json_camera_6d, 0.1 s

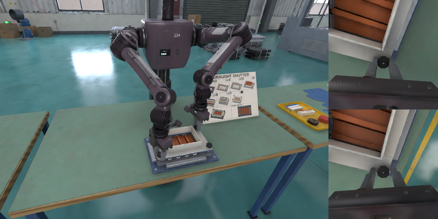R -19 201 759, -3 84 54, 58 46 -68, 38. L 179 96 935, -3 84 54, -45 -49 74, 26. Base. Camera 1449, 3 -84 -54
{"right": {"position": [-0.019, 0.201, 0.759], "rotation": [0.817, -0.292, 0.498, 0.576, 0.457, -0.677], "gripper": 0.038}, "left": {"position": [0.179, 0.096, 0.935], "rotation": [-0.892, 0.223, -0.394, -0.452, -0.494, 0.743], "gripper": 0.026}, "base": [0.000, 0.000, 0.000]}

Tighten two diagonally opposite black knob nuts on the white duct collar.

{"right": {"position": [-0.018, 0.201, 0.759], "rotation": [0.820, -0.289, 0.493, 0.571, 0.459, -0.680], "gripper": 0.000}, "left": {"position": [0.180, 0.095, 0.935], "rotation": [-0.894, 0.222, -0.390, -0.448, -0.496, 0.744], "gripper": 0.000}, "base": [0.000, 0.000, 0.000]}
